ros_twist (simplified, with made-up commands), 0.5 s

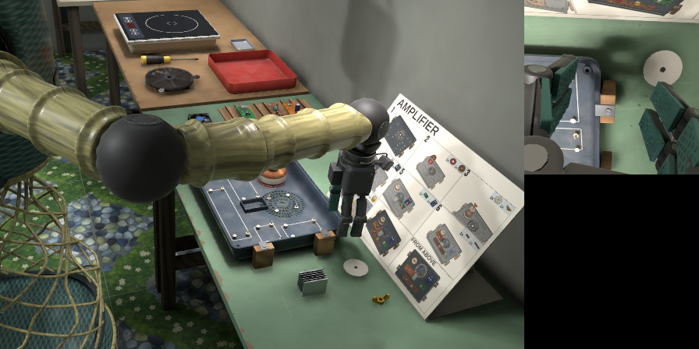R 789 -406 92, -1 2 -100, -9 -100 -2, 72. Base. Camera 365 -1292 822, 22 80 -55, 98 -21 8

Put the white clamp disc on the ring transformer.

twist: {linear: {x: 0.038, y: -0.116, z: -0.079}, angular: {x: 0.00, y: -0.01, z: -0.10}}
gripper: {position: 0.072}
cmd_vel: {linear: {x: 0.000, y: 0.000}, angular: {z: 0.000}}
